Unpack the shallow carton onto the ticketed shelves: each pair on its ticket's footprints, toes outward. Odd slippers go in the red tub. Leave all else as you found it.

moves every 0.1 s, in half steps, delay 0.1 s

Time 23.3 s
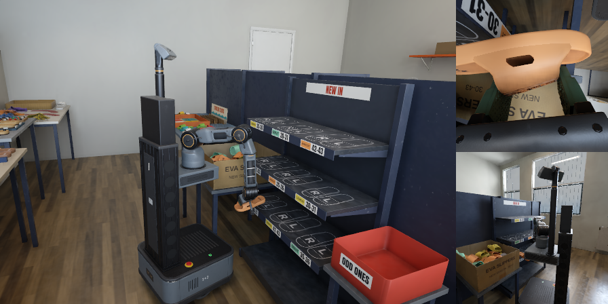C516 R533698679490564576411528464061e522583647

R552512524
R538514516
R522512510
R514506504500502500522
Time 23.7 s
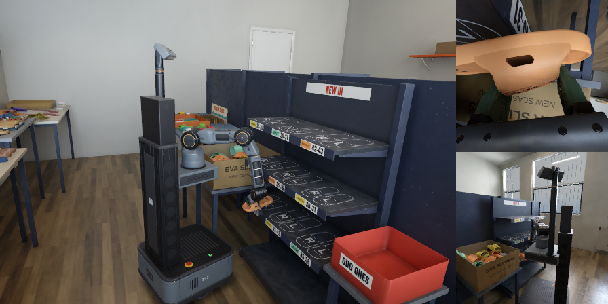C516 R545701685490564576411528464061e525589654

R506502502
hold
R500500500
hold
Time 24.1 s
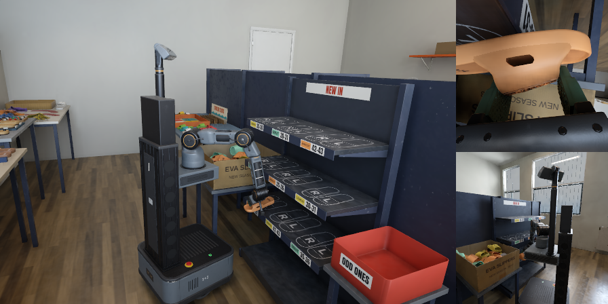C516 R547702685490564576410528465066e526590654

hold
R500500500500500498500
R502498500492508490500
R506494500482516480500
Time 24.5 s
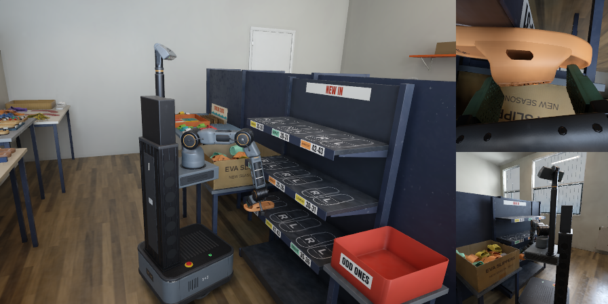C516 R547702685491564576411528465083e526590654

R506490502476522470500
R506488502474524466500
R502488500474524466500
R502488500476522466500
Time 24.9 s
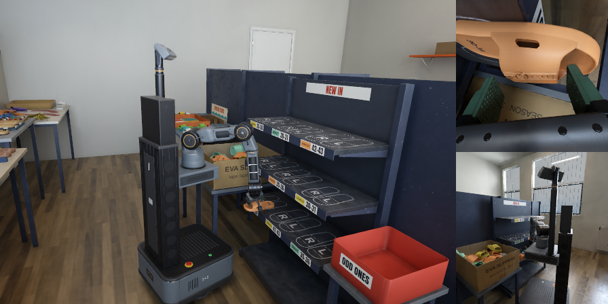C516 R548700685515575564413541473083e524580657

R502490502478520464500
R502490504480520460500
R502490506482520452500
R500492506482518448500
